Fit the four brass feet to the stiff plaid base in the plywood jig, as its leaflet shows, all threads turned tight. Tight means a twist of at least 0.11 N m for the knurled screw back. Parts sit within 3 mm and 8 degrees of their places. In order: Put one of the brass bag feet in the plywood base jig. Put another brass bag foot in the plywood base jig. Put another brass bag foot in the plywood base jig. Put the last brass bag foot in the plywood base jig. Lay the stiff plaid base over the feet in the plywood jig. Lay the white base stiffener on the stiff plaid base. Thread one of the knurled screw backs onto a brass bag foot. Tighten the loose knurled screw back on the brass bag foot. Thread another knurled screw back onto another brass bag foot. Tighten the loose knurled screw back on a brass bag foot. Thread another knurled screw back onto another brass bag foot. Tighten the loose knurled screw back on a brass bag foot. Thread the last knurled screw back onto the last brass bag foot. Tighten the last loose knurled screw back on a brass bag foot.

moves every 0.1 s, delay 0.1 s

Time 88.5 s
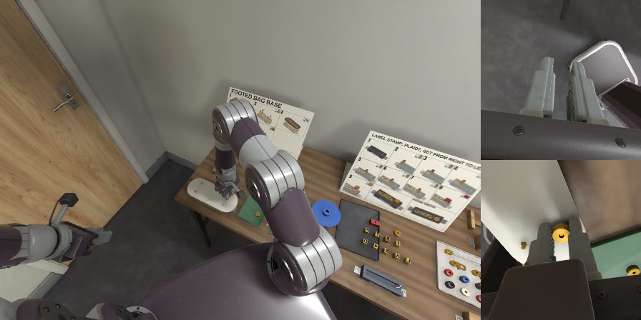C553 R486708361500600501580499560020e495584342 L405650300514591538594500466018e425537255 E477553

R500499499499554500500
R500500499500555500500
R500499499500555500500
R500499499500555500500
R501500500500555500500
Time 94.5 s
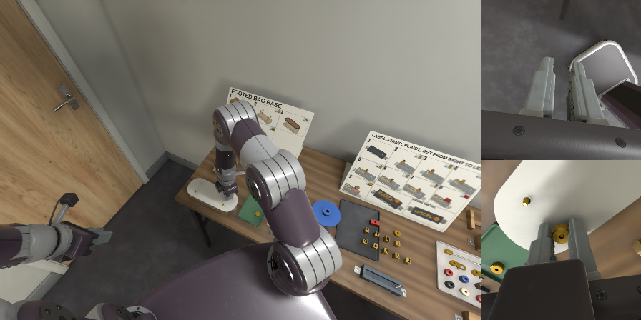C552 R485709362500600500469500595019e495585342 L405650300514591538594500466018e425538255 E477553

R502500499500555500500
R502500499500555500500e499500504 Le500501500
R503500499500555500500
R503500499499555500500
R502500499499554499500
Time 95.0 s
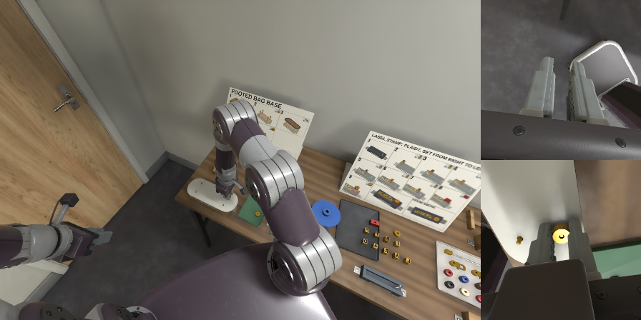C552 R486709362499600501566500575019e496585343 L405650300514591538594500466018e426538255 E477553

R502500498500554499500
R502500498500555500500
R502500498500555500500
R502500498500555499500
R502500498500555499500
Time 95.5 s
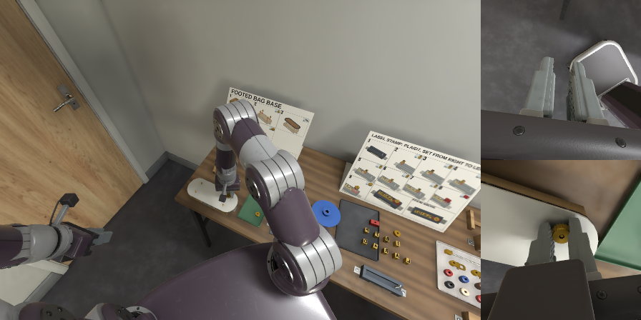C552 R486709362500600500599500483019e495585343 L405650300514591538594500466018e425538255 E477553

R502500497500555500500
R502500497500555500500
R502500497500555500500
R501500497500555500500
R501500497499555500500
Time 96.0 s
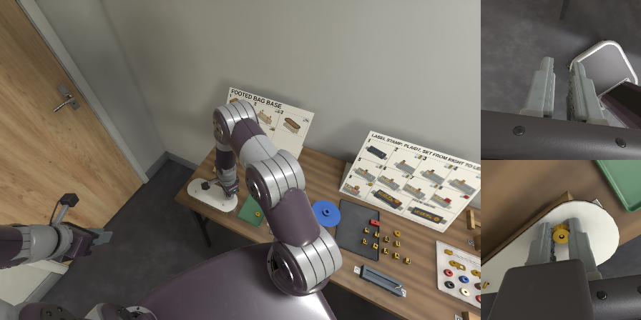C553 R486709362500600501537501407019e495585342 L405650300514591538594500466018e425538255 E477553

R501500497499555500500
R501500498500555500500
R500500498500554499500
R500500498500551499500
R500500498500532500500
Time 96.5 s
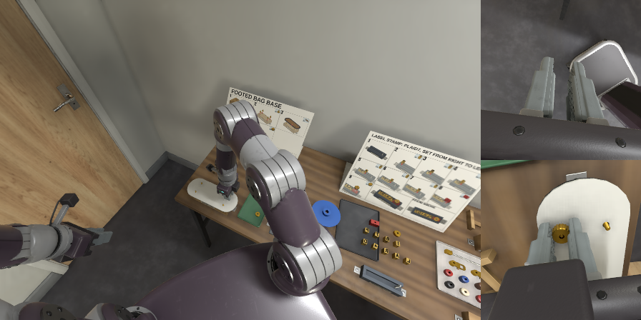C552 R486709361500600500440500420019e495585342 L405650300514591538594500466018e425538255 E477553

hold
R501500499499502500500
hold
hold
R501500498500477500510
